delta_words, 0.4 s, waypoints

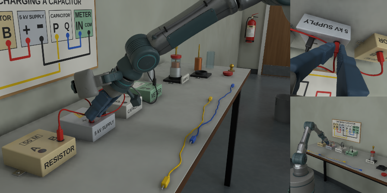R -155 309 788, -60 77 23, -43 -7 -90, 10. Base. Camera 1237, 0 31 95, 100 -1 0

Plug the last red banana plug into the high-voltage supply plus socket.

R down 1 tipaway 0 close 10 B500500500
